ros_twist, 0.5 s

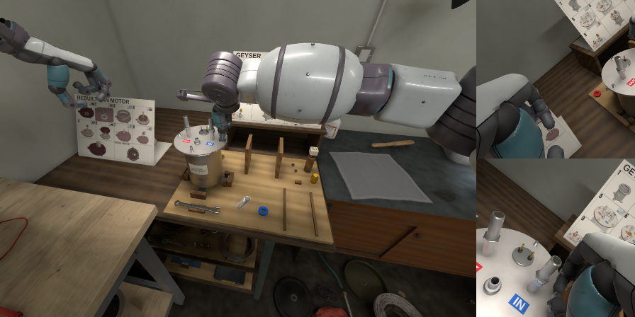R 737 164 240, 1 1 -100, 99 14 1, 0, tips 24 43 133, 28 71 135, 9 55 79. L 633 514 370, 0 1 -100, -98 20 0, 16, tips 24 -33 133, 26 -83 135, 8 -55 93. Base. Head 11 40. Camera 227 16 578, 76 14 -64, 19 -98 0

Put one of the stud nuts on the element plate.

right_twist: {linear: {x: 0.000, y: 0.000, z: -0.022}, angular: {x: 0.00, y: 0.00, z: -0.02}}
right_gripper: {position: 0.000}
right_thumb: {thumb_x: 0.000, thumb_y: 0.000, thumb_z: 0.000}
right_index: {index_x: 0.000, index_y: 0.000, index_z: 0.000}
right_middle: {middle_x: 0.000, middle_y: 0.000, middle_z: 0.000}
left_twist: {linear: {x: 0.000, y: 0.000, z: 0.000}, angular: {x: 0.00, y: 0.00, z: 0.00}}
left_gripper: {position: 0.015}
left_thumb: {thumb_x: 0.000, thumb_y: 0.000, thumb_z: 0.000}
left_index: {index_x: 0.000, index_y: 0.000, index_z: 0.000}
left_middle: {middle_x: 0.000, middle_y: 0.000, middle_z: 0.000}
cmd_vel: {linear: {x: 0.000, y: 0.000}, angular: {z: 0.000}}
head: {pan: 0.00, tilt: 0.00}
